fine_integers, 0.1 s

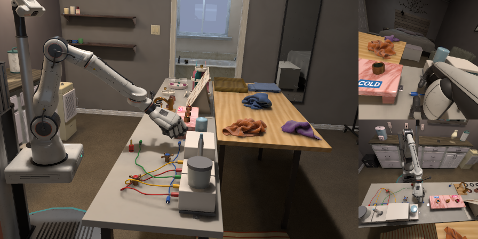R 679 74 48, 28 25 -93, 86 -50 13, 15, tips 24 41 155, 25 92 157, 9 62 105, -14 57 94, -30 56 84. Base. Camera 547 -1403 672, 9 94 -34, 100 -8 4
67934,7370,4824,-25900,-15375,-5832,1488,2441,4068,15494,2462,9212,15698,874,6159,10526,-1438,5719,9398,-3015,5555,8429,0,0,0

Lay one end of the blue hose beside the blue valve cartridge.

68196,7254,4597,-25874,-15212,-5743,1445,2449,4062,15486,2455,9214,15691,865,6162,10539,-1449,5725,9397,-2966,5547,8428,11,-7,1
